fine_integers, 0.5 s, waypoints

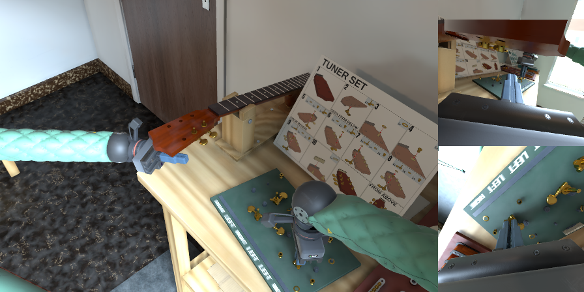R 584 -235 866, 0 0 -100, 86 52 0, 4. L 675 127 936, 6 -98 19, -100 -6 0, 0. Base. Camera 73 -295 1719, 62 33 -71, 46 -89 -1
58351,-23517,86634,15469,27343,62,436,67537,12713,93576,11023,-10448,13418,0,0,0,0

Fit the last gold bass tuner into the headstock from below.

57876,-22895,88712,15470,27342,58,22,67540,12709,93582,11016,-10445,13423,0,-2,5,-2
